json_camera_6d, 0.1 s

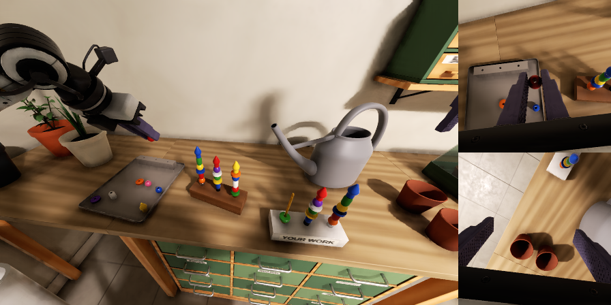R 418 -12 226, 0 82 57, -24 -56 80, 128. L -233 -51 452, 13 30 95, 98 12 -17, 21. Base. Head 6 35. Camera 447, 0 -82 -57
{"right": {"position": [0.418, -0.012, 0.226], "rotation": [-0.971, 0.138, -0.194, -0.238, -0.556, 0.796], "gripper": 0.128}, "left": {"position": [-0.233, -0.051, 0.452], "rotation": [0.169, -0.947, 0.273, 0.977, 0.124, -0.173], "gripper": 0.021}, "base": [0.000, 0.000, 0.000], "head": [0.104, 0.611]}

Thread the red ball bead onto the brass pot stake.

{"right": {"position": [0.418, -0.012, 0.226], "rotation": [-0.971, 0.137, -0.194, -0.238, -0.557, 0.796], "gripper": 0.128}, "left": {"position": [-0.179, -0.047, 0.424], "rotation": [0.242, -0.934, 0.265, 0.952, 0.176, -0.250], "gripper": 0.000}, "base": [0.000, 0.000, 0.000], "head": [0.105, 0.611]}
